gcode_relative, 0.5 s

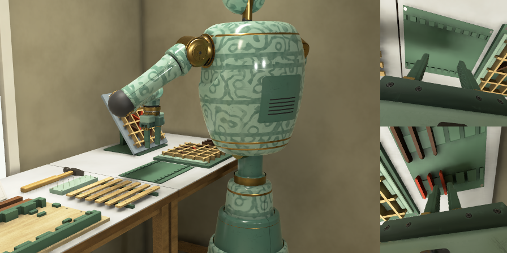R 447 -222 47, 0 0 -100, 47 -88 0, 16. L 272 286 113, 0 0 -100, 47 -88 0, 60. Base. Camera -1448 1176 569, 83 -52 -20, -53 -85 0

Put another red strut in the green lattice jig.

T1 G91 G1 X-0.3 Y-0.1 Z-21.5 A0.0 B0.0 C0.5 S15.9
